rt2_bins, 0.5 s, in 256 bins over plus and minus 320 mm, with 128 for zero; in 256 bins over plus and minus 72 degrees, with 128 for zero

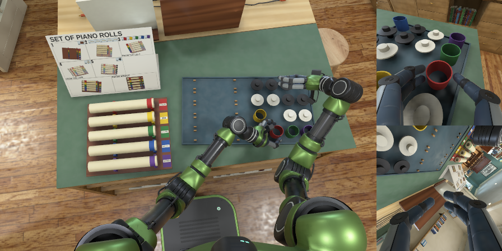R 604 -377 215, 40 82 -41, -54 58 61, 17, tips 0 -18 145, 12 17 147, -12 16 147. L 439 -364 40, 22 -80 -56, -96 -27 0, 53, tips 0 36 145, 12 -34 146, -12 -34 146. Base. Camera 159 47 1194, 30 -3 -95, -12 -99 0

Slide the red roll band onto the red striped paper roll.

0 128 128 128 128 128 128 220 128 128 128 128 128 128 128 128 128 128 128 128 128 128 128 200 128 124 127 128 130 128 128 130 128 128 128 128
